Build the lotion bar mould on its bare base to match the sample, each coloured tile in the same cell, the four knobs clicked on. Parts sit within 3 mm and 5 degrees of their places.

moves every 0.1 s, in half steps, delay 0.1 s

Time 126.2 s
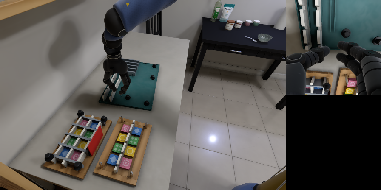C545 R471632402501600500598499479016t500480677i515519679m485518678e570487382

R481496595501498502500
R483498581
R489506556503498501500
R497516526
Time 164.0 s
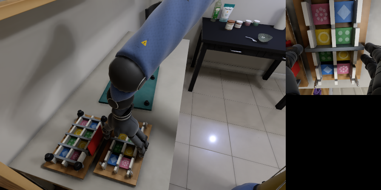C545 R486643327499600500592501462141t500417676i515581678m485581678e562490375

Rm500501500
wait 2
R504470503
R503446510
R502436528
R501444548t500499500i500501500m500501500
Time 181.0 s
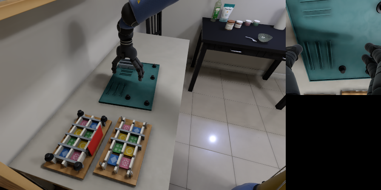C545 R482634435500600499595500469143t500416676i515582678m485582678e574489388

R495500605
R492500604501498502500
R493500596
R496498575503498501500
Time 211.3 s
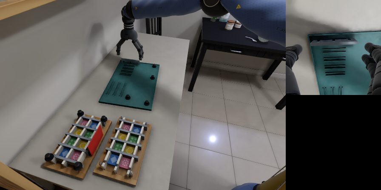C545 R483635488500600500596500471143t500416677i515582678m485582678e567527396

R508510494
R508526494
R506532495499500503500
R506528495
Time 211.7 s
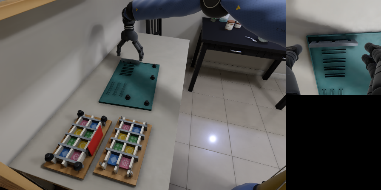C545 R483638488500600500596500471143t500416677i515582678m485582678e567529397

R508522494
R507516492
R506506495502500499500
R506498495
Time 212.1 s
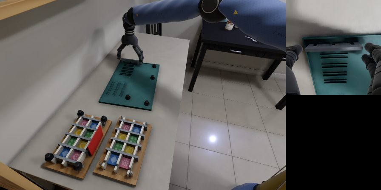C545 R483645488499600499596500471143t500416677i515582678m485582678e567534397

hold
Rt500505500i500496500m500496500
R508496494t500513500i500488500m500488500
hold
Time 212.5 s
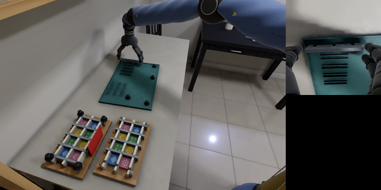C545 R483645488500600500596500471141t500417677i515581678m485581678e567534397

Rt500500501i500501500m500501500
Rt500500502i500499502m500502501
Rt500503502i500496502m500500501
Rt500507501i500494501m500495501
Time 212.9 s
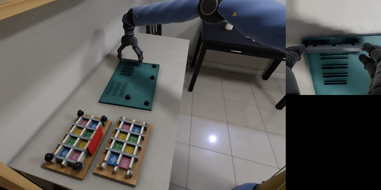C545 R483645489500600500596500471131t500423678i515577678m485576679e567534397

hold
Ri500494500m500497500
Rt500504500i500493501m500498500
Rt500504500i500492501m500498500
Rt500505500i500492501m500498500
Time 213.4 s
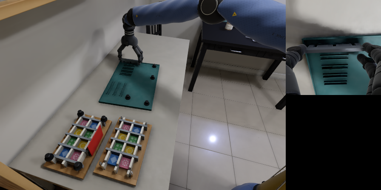C545 R483645489500600500596500471125t500426678i515576678m485570679e567534397

Rt500506500i500491501
R509494491
R510494489
R510492489t500507501i500491501m500498500
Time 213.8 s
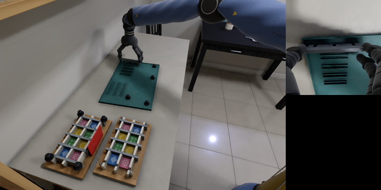C545 R483645488500600500596500471123t500426677i515576678m485569679e567532397

hold
hold
hold
R506472490
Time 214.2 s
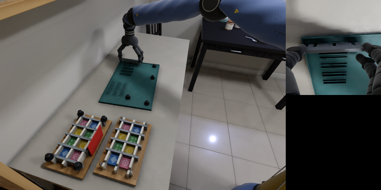C545 R483645488500600500596500471123t500426677i515576678m485567679e567531397

R506448484
R509444472
R508456456
R505468437
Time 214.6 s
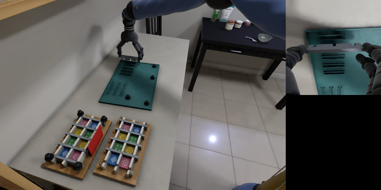C545 R484635482500600501596501471123t500427677i515576678m485567679e569517396

R503480414498502501500
R501486395e508450489
R500488389e509460491
R500490389497502499500
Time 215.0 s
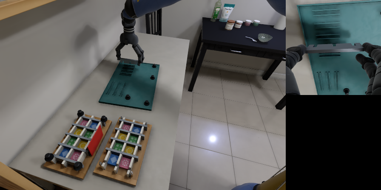C545 R483632464499600501595501470123t500427677i515576678m485567679e573503394

R499490392
R499490392
R498490390499502498500
R501490391
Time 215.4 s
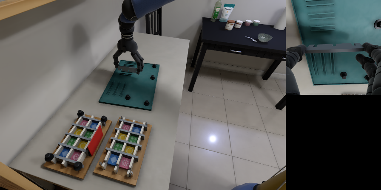C545 R483630437499600501595501469123t500427677i515576678m485567679e578489390

R500490389
R500490394
R500490394497502499500
R501490391
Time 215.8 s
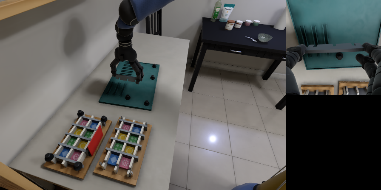C545 R482629412499600501595501468123t500427677i515576678m485567679e579482387

R500490394
R501490391
R501490391500502500500
R500490394
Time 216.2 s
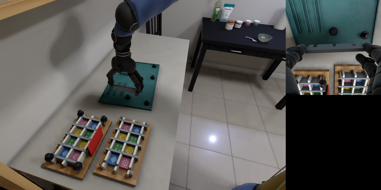C545 R482627391499600501595501467123t500427677i515576678m485567679e579479385

R500490394e480514492
R501490391497502499500
R501490391
R502490393
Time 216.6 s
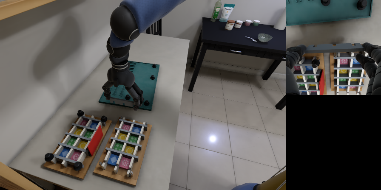C545 R481626364499600501594501466123t500427677i515576678m485567679e576479382

R501490391
R501490391
R502490393500502500500
R502490393
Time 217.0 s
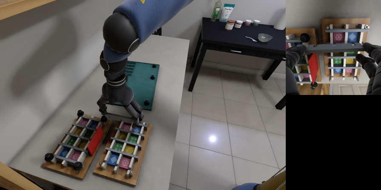C545 R481624340499600501594501465123t500427677i515576678m485567679e571481378

R502490393
R502490393497502499500
R503490394
R501498404
